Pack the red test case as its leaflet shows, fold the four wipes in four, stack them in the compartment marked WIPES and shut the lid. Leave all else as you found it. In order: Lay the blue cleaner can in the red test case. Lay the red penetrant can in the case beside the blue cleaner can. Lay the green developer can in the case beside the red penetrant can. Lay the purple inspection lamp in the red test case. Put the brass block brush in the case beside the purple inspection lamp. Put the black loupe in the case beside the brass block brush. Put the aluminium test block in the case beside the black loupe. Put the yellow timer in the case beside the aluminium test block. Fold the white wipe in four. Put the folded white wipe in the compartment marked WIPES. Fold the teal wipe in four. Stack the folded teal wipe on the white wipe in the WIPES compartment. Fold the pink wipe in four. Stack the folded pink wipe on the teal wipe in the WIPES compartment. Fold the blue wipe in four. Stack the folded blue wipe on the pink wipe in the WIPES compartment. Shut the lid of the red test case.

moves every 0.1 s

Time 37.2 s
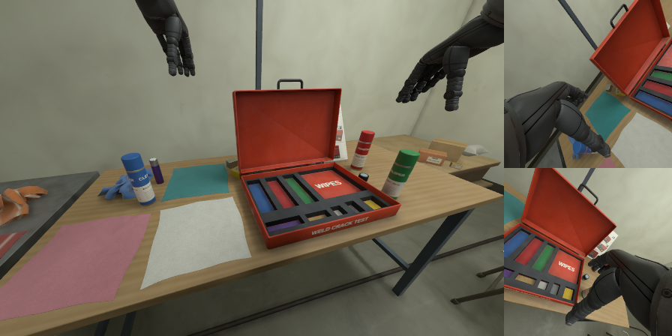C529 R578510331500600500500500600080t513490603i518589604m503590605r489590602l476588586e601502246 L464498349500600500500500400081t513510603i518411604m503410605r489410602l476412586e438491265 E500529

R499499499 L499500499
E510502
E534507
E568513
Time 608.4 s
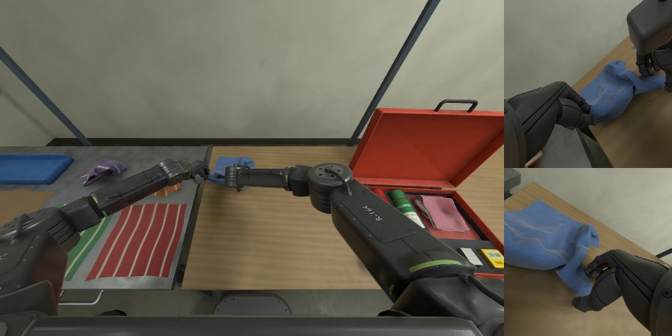C549 R489655358492600500542504591044t513511605i518567605m504568605r490568602l477568592e545581304 L451644362519598510475515404000t511467606i517458606m504459607r490462602l476460592e393586277 E500549

Rt500505500i500495500m500495500r500495500l499495500
Rt500504500i500495500m500495500r500495500l500495500
Rt500504500i500495500m500495500r500495500l500494500
Rt500504500i500495500m500495500r500495500l500494500
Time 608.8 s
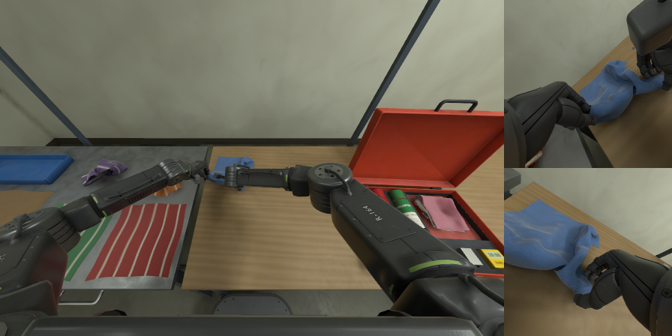C549 R489655358492600500542504591033t513516605i518561605m504562605r490562602l477561592e545581304 L451644362519598510475515404000t511467606i517458606m504459607r490462602l476460592e393586277 E500549

Rt500504500i500495500m500495500r500494500l500495500
Rt500505500i500495500m500495500r500494500l500495500
Rt500505500i500495500m500495500r500494500l500495500
Rt500505500i500495500m500495500r500494500l500495500
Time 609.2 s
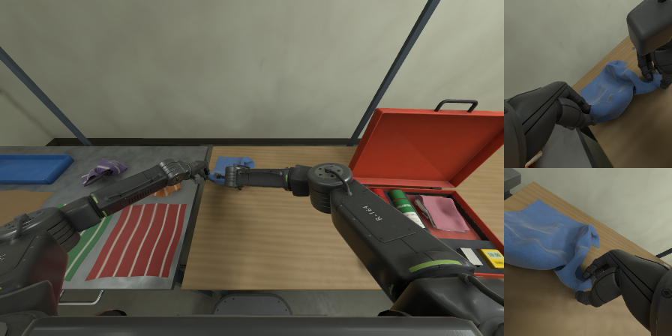C549 R489655358492600500542504591021t513521605i518555605m504555605r490554602l477555592e545581304 L451644362519598510475515404000t511467606i517458606m504459607r490462602l476460592e393586277 E500549

Rt500505500i500495500m500495500r500494500l500495500
Rt500505500i500495500m500495500r500494500l500495500
Rt500506500i500495500m500495500r500494500l500495500
Rt500506500i500495500m500495500r500494500l500495500
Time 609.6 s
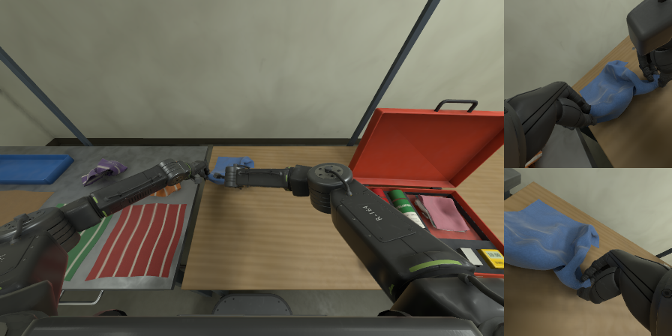C549 R489655358492600500542504591009t513527605i518549606m504549605r490547603l476549592e545581304 L451644362519598510475515404000t511467606i517458606m504459607r490462602l476460592e393586277 E500549

Rt500506500i500494500m500495500r500494500l500495500
Rt500506500i500494500m500495500r500494499l501495500
Rt500506500i500494499m500495500r500494499l501495500
Rt500506500i500493498m500495500l500495500
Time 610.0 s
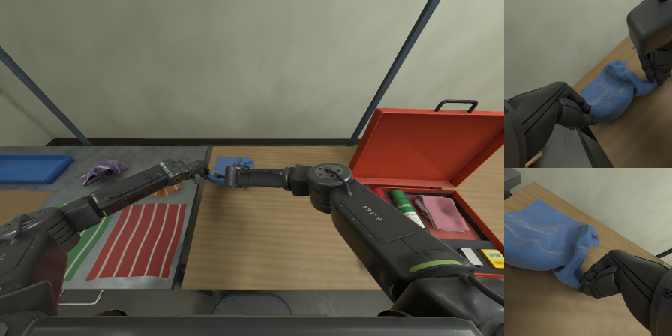C549 R489655358492600500542504591000t513532606i518544606m504543606r490539602l477542592e545581304 L451644362519598510475515404000t511467606i517458606m504459607r490462602l476460592e393586277 E500549

Rt500508499m500494500
Ri499497499m500499499l500498500
Rt501512496i499494498m500498498
Rt501516495i498491497m500497498
Rm500496498
R502499499t502515495
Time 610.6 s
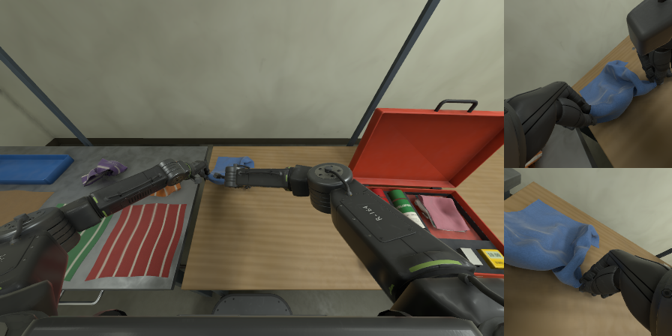C549 R489655358492600500542504591000t512535606i518545606m503541606r490538602l477540592e545581304 L451644362519598510475515404000t511467606i517458606m504459607r490462602l476460592e393586277 E500549

R503496499501499500500 L502497498500499501500
R505493498502498499500e505493503 L503495497
R507489498503496499500 L505491496499498501500
R508486499503495498500 L506489496499497501500
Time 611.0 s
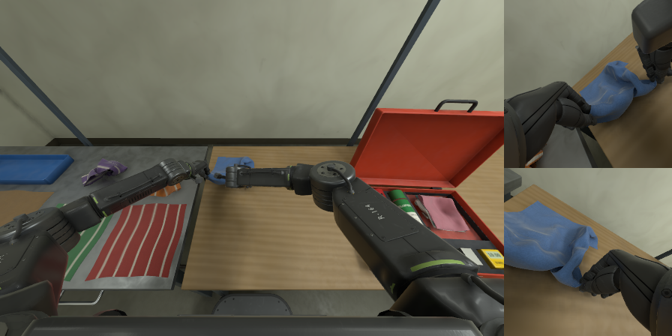C549 R490654358492600502540502592000t512535606i517545606m503541605r490538602l477540592e547580305 L452643362518598510476514404000t511467606i517458606m504459607r490462602l476460592e393586277 E500549

R510483499504494498500 L507486495499497501500
R510481498504494498500 L508485495499496501500
R511481498505494498500 L509483494499496502500
R512480497505493498500 L510482493500496502500
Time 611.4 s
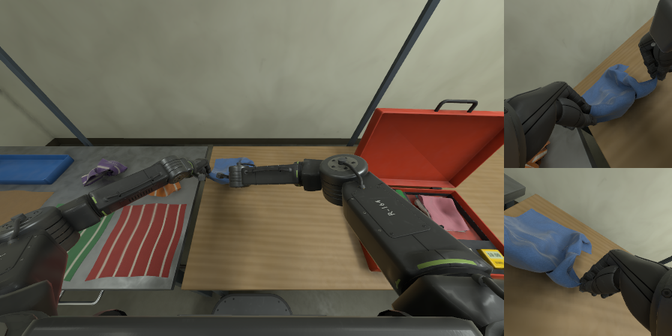C549 R493648358494600506534496594000t512535606i517545606m503541605r490538602l477540592e553576306 L454638360517598509480513403000t511467606i517458606m504459607r490462602l476460592e393585277 E500549

R514478497505493497500 L511480492500496502500
R517476496506493497500 L511479491501496501500
R518475495506493497500e524481503 L512477490502496501500
R519474493506492497500 L512476489502496501500
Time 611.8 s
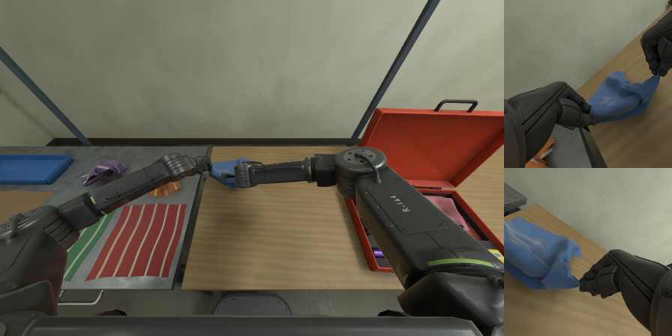C549 R497642358497599511527490596000t511535606i517545606m503541605r490538602l477540592e560571307 L457633358515598511483513402000t511467606i517458606m504459607r490462602l476460592e393585277 E500549

R520473493506492498500 L513475488502496501500e500495504
R521472493507492498500 L513474488503497502500
R521472493507493497500 L514474487503497502500
R520472492507493497500 L513473486503497501500
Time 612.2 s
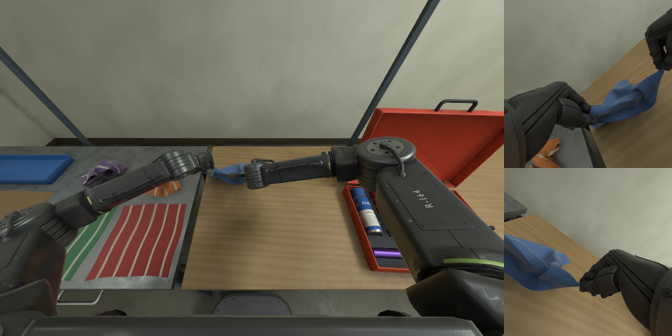C549 R503633356498598518518482597000t511535606i517545606m503541605r490538602l477540592e569565307 L460625355513598514487516402000t511467606i517458606m504459607r490462602l476460592e393583278 E500549

R520470491507493497500 L513473485503497501500
R520469489506493498500e527479494 L513473485504497501500
R520468487506493498500e527476493 L513473485504498501500
R520467485506494498500 L513472485504498501500
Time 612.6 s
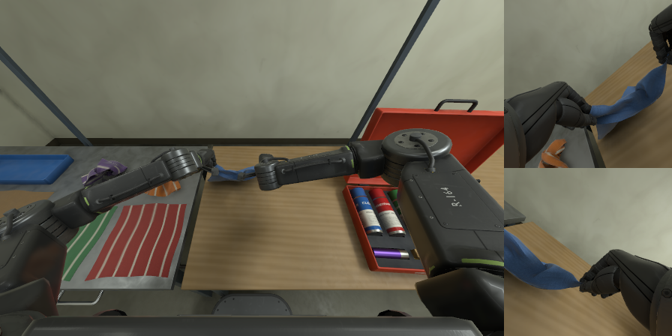C549 R510622353499596527508473596000t511535606i517545606m503541605r490538602l477540592e578558305 L465615350511598519491520402000t511467606i517458606m504459607r490462602l476460592e393582279 E500549

R519467483506494498500 L512472485504498501500
R519467483507494498500 L512473484504498501500
R518468482506494498500 L511474483504498502500e503489510
R518468482506494498500 L511475481503499502500e501481512
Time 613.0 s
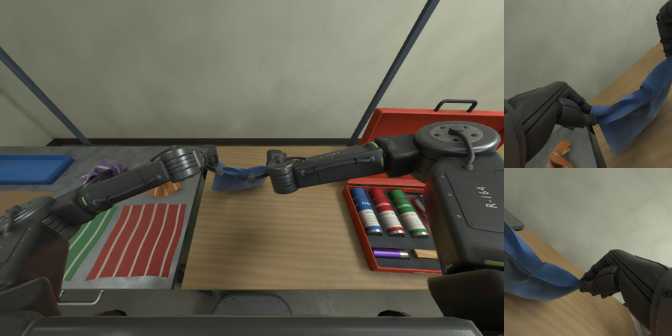C549 R516611348499594534501466594000t511535606i517544606m503541605r490538602l477540592e588552302 L469606345509597524493524403000t511467606i517458606m504459607r490462602l476460592e394581281 E500549

R516469480506495499500 L510475480503499502500e499467515
R514471478506496499500 L509477479503500502500e497452516
R512472476506496500500e516478487 L508478478503500503500e498438517
R511474474506497500500e510466489 L506479478503500503500e501431515
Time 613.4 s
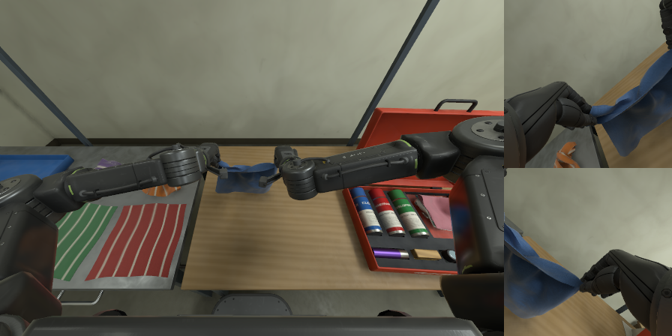C549 R521601342498592540495460591000t511535606i517544606m503541605r490538602l477540592e595546297 L472598339507596528493528404000t511467606i517458606m504459607r490462602l476460592e393567286 E500549

R510475474505497500500e503455490 L505480479502500503500e504432513
R509477475505498500500e499453490 L504482481502499502500e508438510
R507480479504498500500e496458491 L504484484501499502500e509448506
R506484483503499500500e496467492 L503488488501500502500e509461504
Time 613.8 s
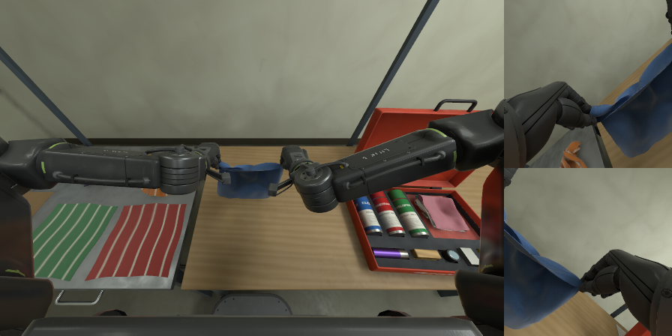C549 R524594334496589546493454589000t511535606i517544606m503541605r490538602l477540592e596532294 L473593333504595530492531405000t511467606i517458606m504459607r490462602l476460592e395547290 E500549

Re497479495 L502492493e506476502
Le504488501
L500498498
R500499499
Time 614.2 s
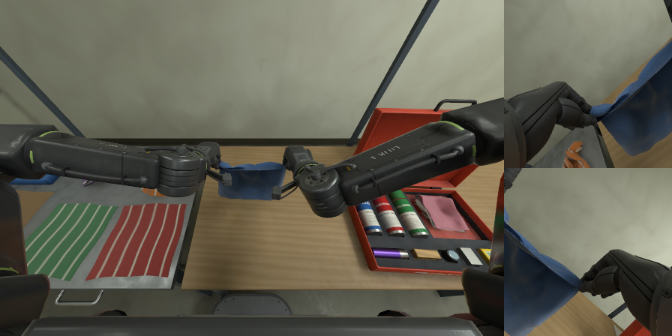C549 R525591332496588547492453588000t511535606i517544606m503541605r490538602l477540592e595527292 L474591332503595531492531405000t511467606i517458606m504459607r490462602l476460592e396541290 E500549

hold
hold
hold
hold
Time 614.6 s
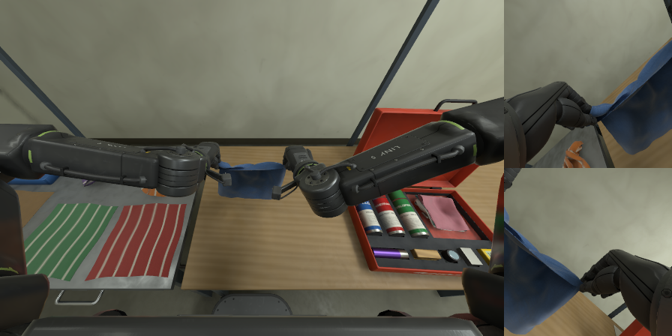C549 R525591332496588547492453588000t511535606i517544606m503541605r490538602l477540592e595527292 L474591331503595531492531405000t511467606i517458606m504459607r490462602l476460592e396541290 E500549

hold
hold
hold
hold
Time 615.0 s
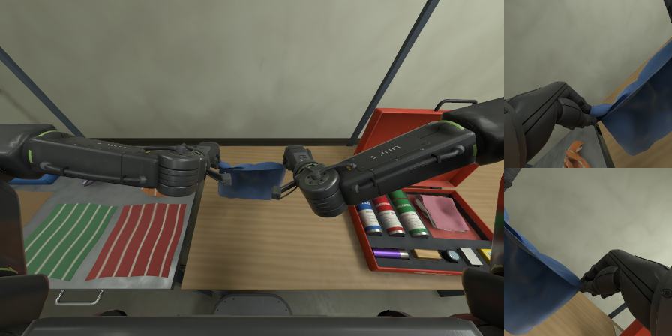C549 R525591332496588547492453588000t511535606i517544606m503541605r490538602l477540592e595527292 L474591331503595531492531405000t511467606i517458606m504459607r490462602l476460592e396541290 E500549

hold
hold
hold
R500499500 L500500500 B499500500
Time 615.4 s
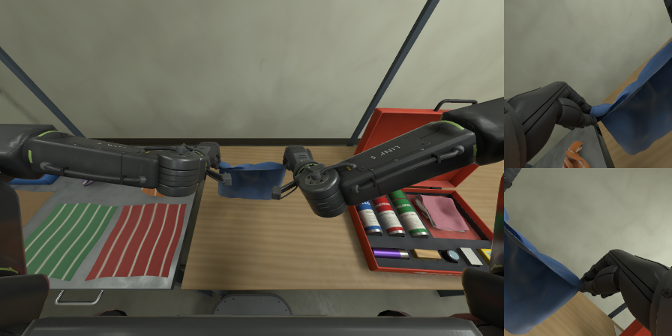C549 R525591332496588547492453588000t511535606i517544606m503541605r490538602l477540592e595527292 L474591331503595531492531405000t511467606i517458606m504459607r490462602l476460592e396541290 E500549

R500499501 L500500501 B498500500
R500499502 L500499502 B497500500
R500499502 L500499503 B496500500
R500500504 L500499504 B495500500
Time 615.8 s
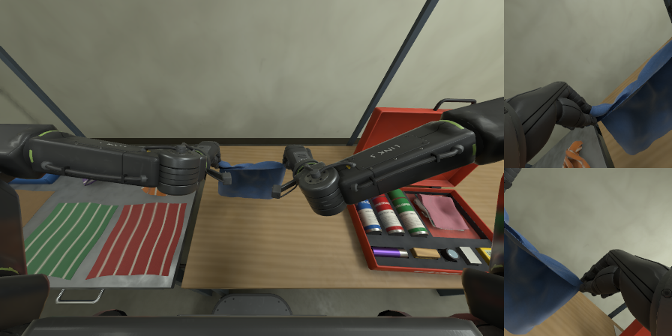C549 R525591333496588547492453588000t511535606i517544606m503541605r490538602l477540592e595527292 L474591332503595531492531405000t511467606i517458606m504459607r490462602l476460592e396541290 E500549

R500500505 L500499505 B495500500
R500499507 L500499506 B494500500
R500499508 L500500508 B493500500
R500499509 L500500509 B491500500
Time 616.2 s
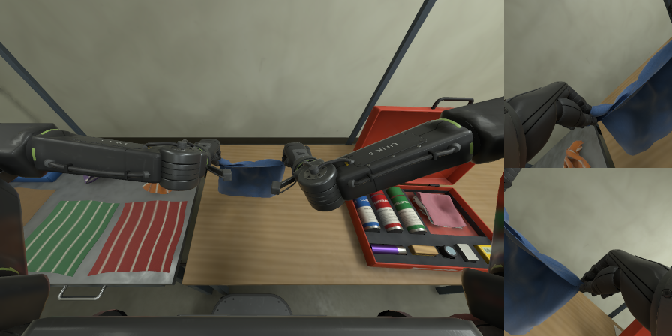C549 R525591335496588547492453588000t511535606i517544606m503541605r490538602l477540592e595527292 L474591335503595530492531405000t511467606i517458606m504459607r490462602l476460592e396541290 E500549

R501499509 L500499510 B491500500
R501499511e499499500 L500499511 B490500501
R501499512e498498500 L501499512 B489500501
R500500514e498499501 L501500513 B488500500
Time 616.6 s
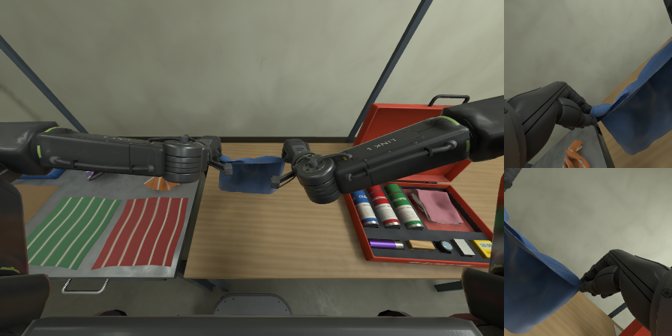C549 R525591339496588547492453588000t511535606i517544606m503541605r490538602l477540592e595527292 L474591339503595530491531405000t511467606i517458606m504459607r490462602l476460592e397541291 E500549

R500499514e499499501 L500499514 B488500500
R500499514e498501502 L500499515 B488500500
R500499515e498501502 L500499516 B487500500
R500500517e499500502 L500499517 B486500500
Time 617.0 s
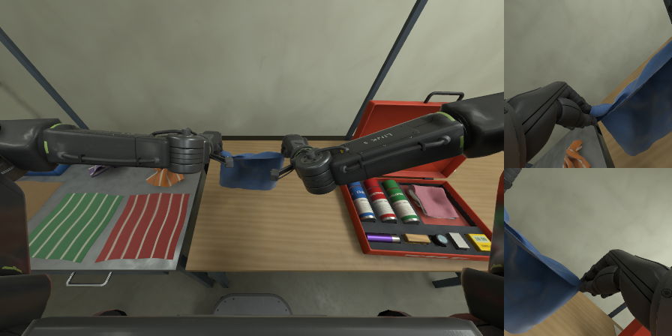C549 R525591343496588547492453588000t511535606i517544606m503541605r490538602l477540592e594527292 L474591343503595530492530405000t511467606i517458606m504459607r490462602l476460592e398541291 E500549

R500499517 L500499517 B485500501
R500499518 L500499517 B485500501
R500499518 L500499518 B484500500
R501499519 L500499519e507498505 B484500500
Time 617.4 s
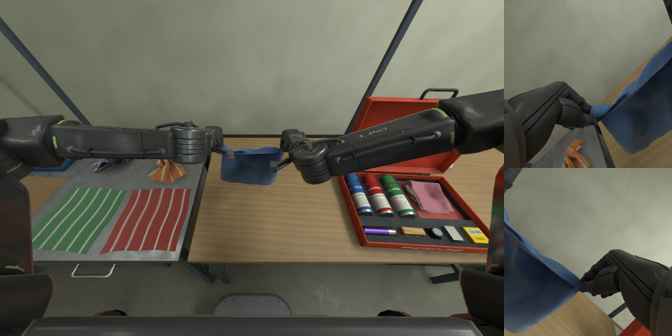C549 R525591350496588546492453588000t511535606i517544606m503541605r490538602l477540592e593527293 L474591350503595530492530405000t511467606i517458606m504459607r490462602l476460592e399541293 E500549

R501499520 L500499520 B484500500
R501499520 L500499520 B484500500
R500500521e495500504 L500499521 B483500500
R500499520e494500504 L500499521 B482500501
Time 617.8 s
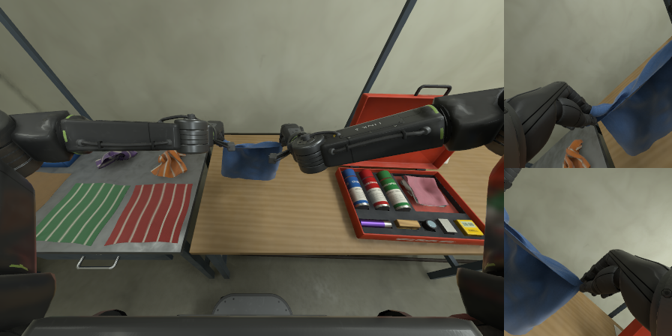C549 R525591356496588546492453588000t511535606i517544606m503541605r490538602l477540592e592528293 L474591356503595530492530405000t511467606i517458606m504459607r490462602l476460592e401541293 E500549

R500499520e493501505 L500499521 B482500501
R500499520e493502505 L500499521 B483500500
R500499521e494503505 L500499521 B483500500
R501500522e492503506 L500500522 B482500500
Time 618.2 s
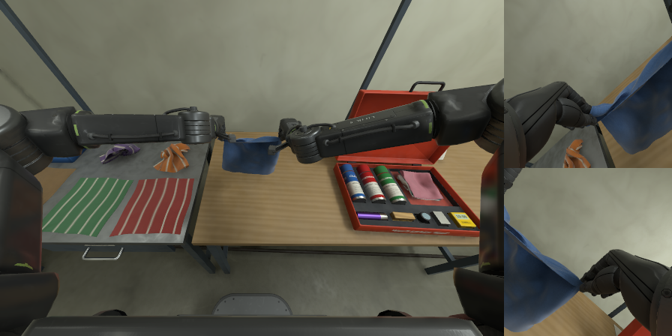C549 R525591365496588546492453588000t511535606i517544606m503541605r490538602l477540592e590528296 L474591365503595530491530405000t511467606i517458606m504459607r490462602l476460592e403541296 E500549

R501499522e492503506 L500499522 B482500500
R501498521e492503506 L500498520 B483500500
R500499521e491503506 L500499520 B483500501
R500499521 L500500521 B483499501
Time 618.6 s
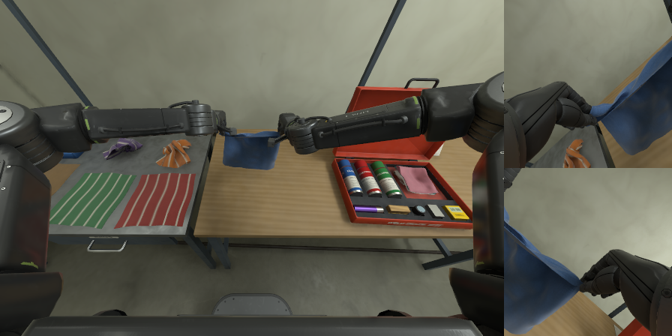C549 R525591372496588547492453588000t511535606i517544606m503541605r490538602l477540592e588529298 L474591372503595530491530405000t511467606i517458606m504459607r490462602l476460592e406542298 E500549

R500500520 L500500521 B483499500
R501499520 L501498520 B483500500
R501499520 L501498520 B483501500
R500498519 L499498519 B484500500
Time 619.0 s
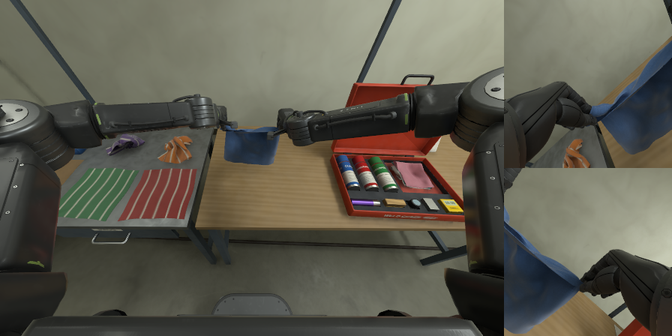C549 R525591379496588546492453588000t511535606i517544606m503541605r490538602l477540592e585530299 L474591379503595530491530405000t511467606i517458606m504459607r490462602l476460592e409542300 E500549

R500499518 L499499519 B485500500
R500499518e489503506 L500500518e513500506 B485500501
R501499518e488502506 L501500518 B485500501
R500498517e488502506 L500499516 B486500500
